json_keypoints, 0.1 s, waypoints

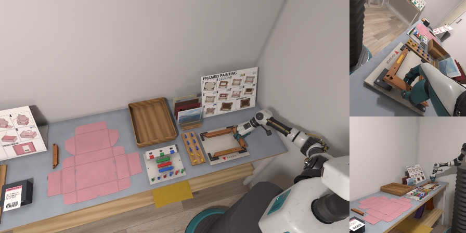R 346 -448 59, 0 0 -100, 52 85 0, 19, tips 15 29 124, 24 62 125, 6 63 125, -10 42 56, -22 42 51. Base. Camera 239 412 1292, 35 -46 -82, -74 -67 6
{"arm": {"points": [346.0, -448.3, 178.9, 336.2, -464.4, 58.9, 356.4, -431.3, 59.0], "thumb": [14.8, 28.6, 124.0], "index": [23.8, 62.2, 125.0], "middle": [6.4, 62.6, 125.3], "ring": [-10.4, 42.0, 55.9], "little": [-21.8, 41.7, 50.7]}, "base": [0.0, 0.0, 0.000]}

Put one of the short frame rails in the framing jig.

{"arm": {"points": [346.2, -447.9, 173.3, 340.1, -458.0, 53.2, 352.7, -437.2, 53.3], "thumb": [16.4, 47.2, 118.7], "index": [21.9, 51.6, 122.3], "middle": [5.5, 53.6, 121.7], "ring": [-10.6, 42.3, 55.8], "little": [-21.4, 41.7, 50.5]}}
